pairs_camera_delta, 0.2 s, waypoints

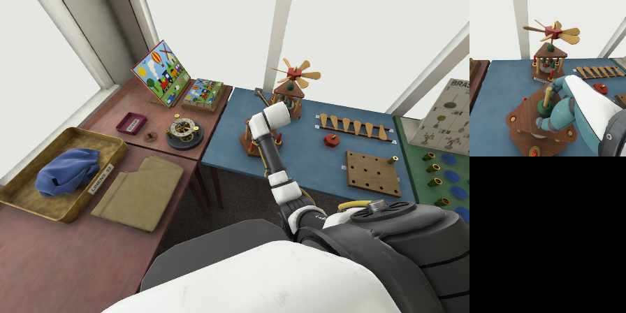R 137 -162 790, -33 21 92, 71 -58 39, 56, tips 15 11 124, 24 82 126, 6 82 125, -10 41 63, -22 40 57. Base. Camera 732, 0 -55 -83

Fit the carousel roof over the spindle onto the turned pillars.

position x=+0 y=-8 z=-12 thumb thumb_x=+0 thumb_y=+0 thumb_z=+0 index index_x=+0 index_y=+0 index_z=+0 middle middle_x=+0 middle_y=+1 middle_z=+0 ring ring_x=+0 ring_y=+0 ring_z=+2 little little_x=+0 little_y=+0 little_z=+1 | base forward=+0 left=+0 turn_left=+0.0
